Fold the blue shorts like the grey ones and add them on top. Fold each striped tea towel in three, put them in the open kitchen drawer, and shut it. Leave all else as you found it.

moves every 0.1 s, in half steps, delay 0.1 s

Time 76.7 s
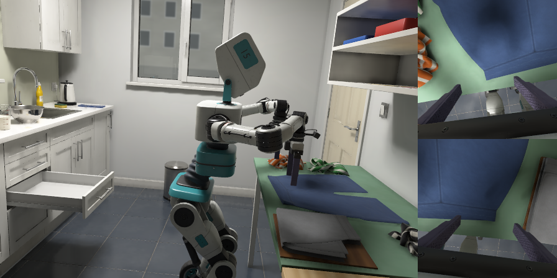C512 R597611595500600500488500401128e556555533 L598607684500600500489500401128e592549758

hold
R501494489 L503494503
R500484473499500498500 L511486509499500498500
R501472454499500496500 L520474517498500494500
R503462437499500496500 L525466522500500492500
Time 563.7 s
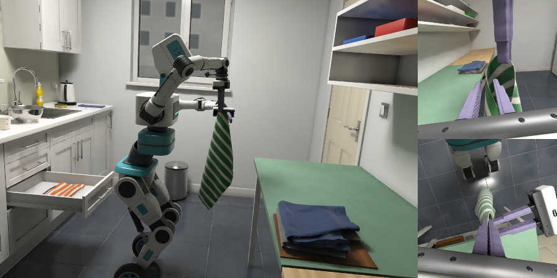C512 R521557718505600505545493589002e471498657 L533570719513520403401500487029e493563851

L502510487500500500484
L505512494
L503514497
L504522499500502500500e501516498
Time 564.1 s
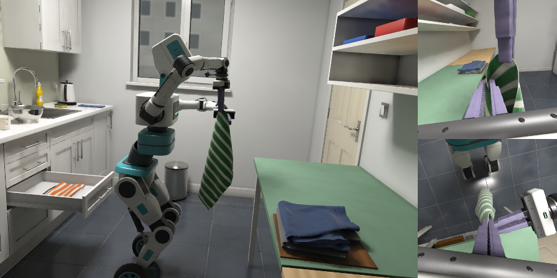C512 R521557718505600505545493589002e471498657 L534572716513520403401500487013e494564850

L504530501500506500500e503526495
L504534501498508499500
L504534499498506499500
L504534499498506501500
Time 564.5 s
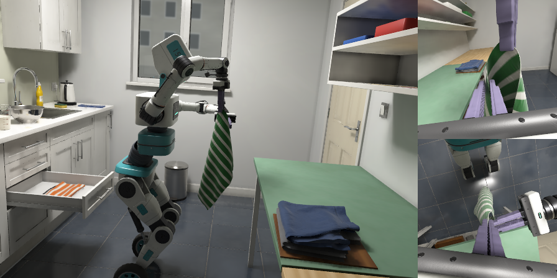C512 R522557718505600505545493589002e471498658 L535579716509519402400500491013e495571848

L504536499498506501500
L504536501498506501500
L502536501500504500500
L502536501500504500500
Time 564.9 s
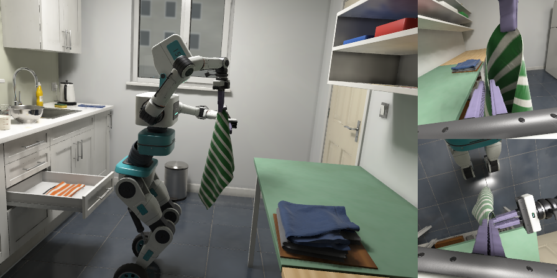C512 R521557718505600505545493589002e471498658 L536587716504518402400500495013e494579847

L502536501498506501500
L505534503e497524490
L502534501500504500500e498518492
L502528499499504498500e498516492
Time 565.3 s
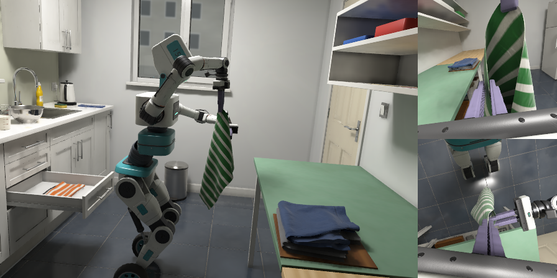C512 R521557718504600505545493589002e471498657 L536594716501518402400500499013e494585845

L502522499
L501512502500502500500
hold
hold
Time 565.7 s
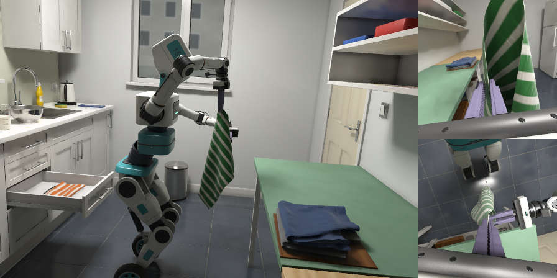C512 R521557718504600505545493589002e471498657 L536598716499517401400500501013e493587844

hold
hold
hold
hold
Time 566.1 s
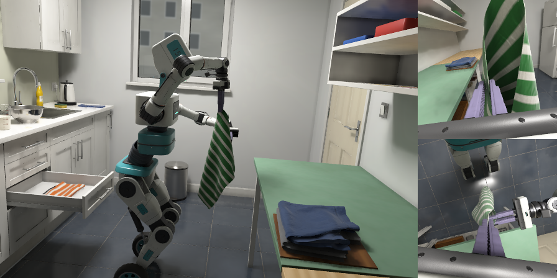C512 R521557718504600505545493589002e471498657 L536598716499517401400500501013e493587844

hold
hold
hold
hold
hold
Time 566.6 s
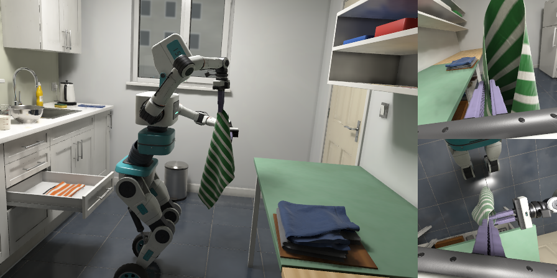C512 R521557718505600505545493589002e471498657 L536598716499517402400500501013e493587844

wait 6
L502508499
L504516501
L504522501
L504526501
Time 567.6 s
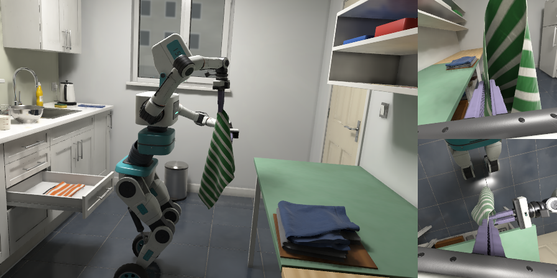C512 R521557718505600505545493589002e471498657 L537601716499517402400500501013e493589843

L507530502
L507532502
L507530502
L505530503
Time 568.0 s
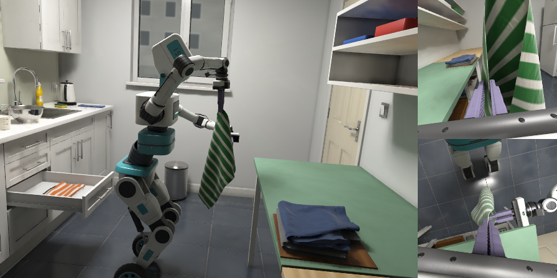C512 R521557718505600505545493589002e471498657 L539608717499517401400500501013e492593842

L507530502
L507530504
L507530504e499510496
L507532504
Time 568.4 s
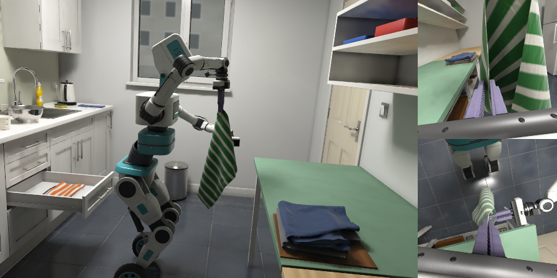C512 R521557718505600505545493589002e471498657 L540614718499517401400500501013e491596840

L507530504
L507528504
L507524502
L504518501
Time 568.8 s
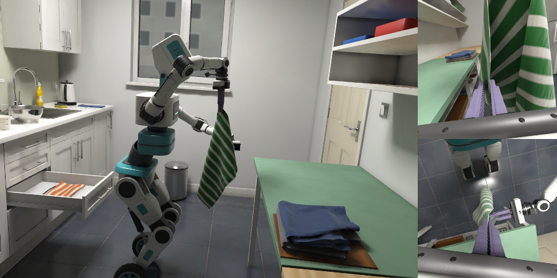C512 R521557718505600505545493589002e471498657 L542620718499517401400500501013e491599839

L501512502
hold
L500500500
hold
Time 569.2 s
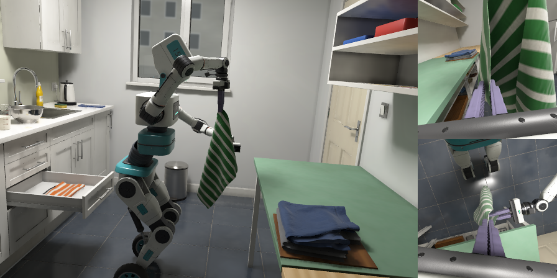C512 R521557718505600505545493589002e471498657 L542622719499517401400500501013e490600838

hold
hold
hold
hold
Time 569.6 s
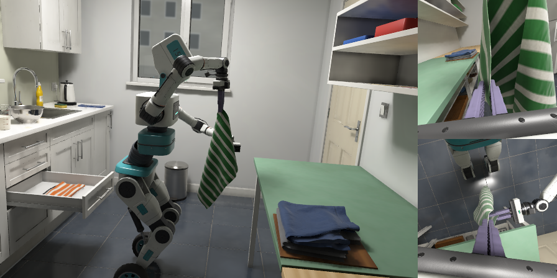C512 R521557718505600505545493589002e471498657 L542622719499517402400500501013e490600838

hold
hold
hold
hold
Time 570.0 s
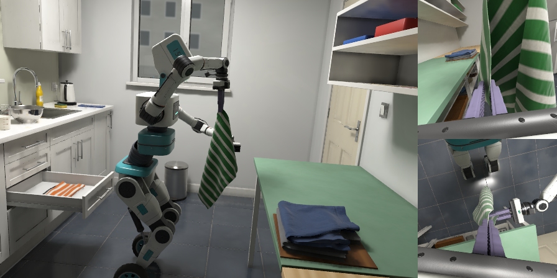C512 R521557718505600505545493589002e471498657 L542622719499517402400500501013e490600838

hold
hold
hold
hold
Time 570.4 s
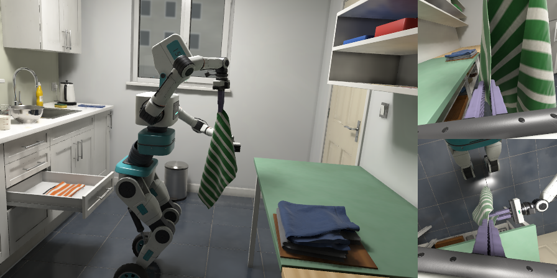C512 R521557718505600505545493589002e471498657 L542622719499517402400500501013e490600838

hold
hold
hold
hold
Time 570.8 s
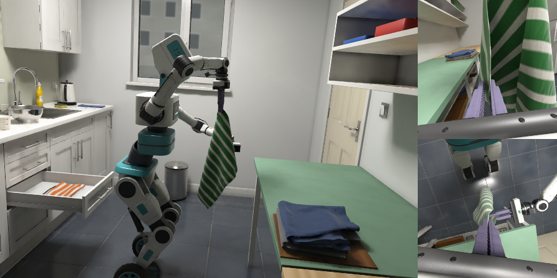C512 R521557718505600505545493589002e471498657 L542622719499517402400500501013e490600838

hold
hold
hold
L501504504
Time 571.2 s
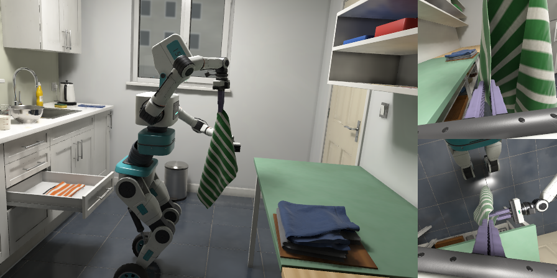C512 R521557718505600505545493589002e471498657 L542622719499517402400500501013e490600838

L500510508
L499516513
L499518517
L499518519
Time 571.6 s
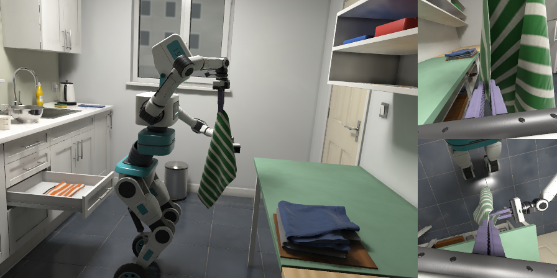C512 R521557718505600505545493589002e471498657 L542625721499517402400500501013e489601839

L499518519
L497514520
L498512521e483512507
L499510519e484514503
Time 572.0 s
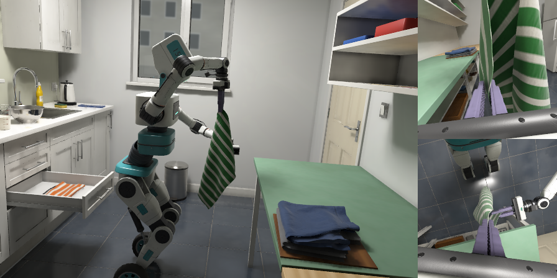C512 R521557718505600505545493589002e471498657 L541628726499517401400500501013e486603840

L498508513e488510501
L500504506
hold
hold
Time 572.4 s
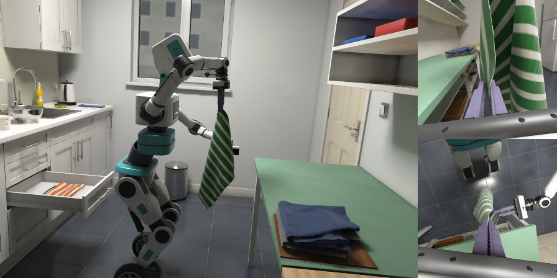C512 R521557718505600505545493589002e471498657 L541629728499517402400500501013e484605841

hold
hold
hold
hold
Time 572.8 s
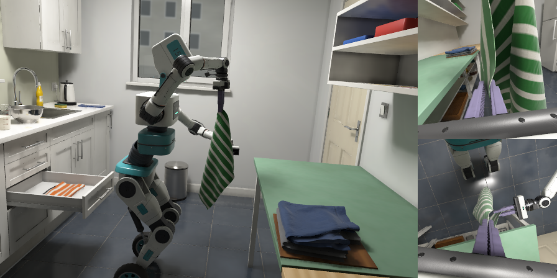C512 R521557718504600505545493589002e471498657 L541629727499517402400500501013e484604841

hold
hold
hold
hold
